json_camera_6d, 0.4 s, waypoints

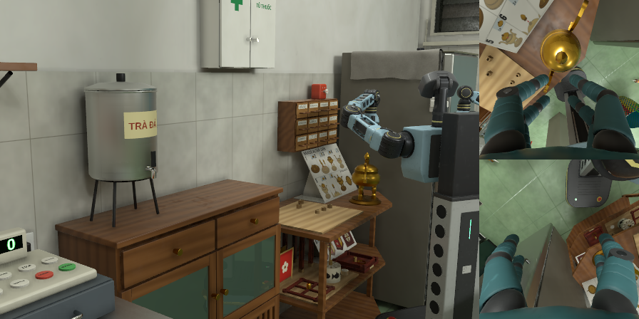R 1089 -107 2503, -1 99 16, -93 5 -36, 112, tips 19 -66 131, 19 66 131, -19 66 131, -19 -66 131. L 673 -108 2646, 0 98 17, 99 -2 12, 28, tips 19 22 131, 19 -23 131, -19 -22 131, -19 22 131. Base. Camera 676, 0 -99 -17
{"right": {"position": [1.089, -0.107, 2.503], "rotation": [0.366, 0.154, -0.918, -0.930, 0.055, -0.362], "gripper": 0.112, "thumb": [0.019, -0.066, 0.131], "index": [0.019, 0.066, 0.131], "middle": [-0.019, 0.066, 0.131], "ring": [-0.019, -0.066, 0.131]}, "left": {"position": [0.673, -0.108, 2.646], "rotation": [-0.119, -0.174, 0.978, 0.993, -0.018, 0.117], "gripper": 0.028, "thumb": [0.019, 0.022, 0.131], "index": [0.019, -0.023, 0.131], "middle": [-0.019, -0.022, 0.131], "ring": [-0.019, 0.022, 0.131]}, "base": [0.000, 0.000, 0.000]}

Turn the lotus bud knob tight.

{"right": {"position": [1.089, -0.108, 2.503], "rotation": [0.366, 0.156, -0.917, -0.930, 0.056, -0.362], "gripper": 0.112, "thumb": [0.019, -0.066, 0.131], "index": [0.019, 0.066, 0.131], "middle": [-0.019, 0.066, 0.131], "ring": [-0.019, -0.066, 0.131]}, "left": {"position": [0.672, -0.118, 2.637], "rotation": [-0.120, -0.166, 0.979, 0.993, -0.018, 0.118], "gripper": 0.028, "thumb": [0.019, 0.023, 0.131], "index": [0.019, -0.023, 0.131], "middle": [-0.019, -0.022, 0.131], "ring": [-0.019, 0.023, 0.131]}, "base": [0.000, 0.000, 0.000]}
